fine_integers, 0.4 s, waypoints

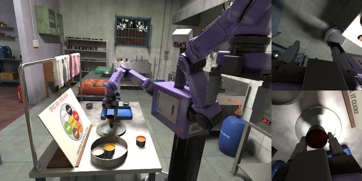R 420 -203 119, 0 -2 -100, 77 -64 1, 60. L 340 479 453, 0 0 -100, 0 -100 0, 94. Base. Camera 683 663 573, -43 -86 -28, -90 44 6
42048,-20319,11875,28308,13339,-155,6034,34000,47853,45315,-31402,-1,-12,9400,0,0,0

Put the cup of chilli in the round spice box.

46221,-6239,9434,25694,18014,15,5753,33981,47851,45322,-31411,-1,-7,9400,-1,5,-3
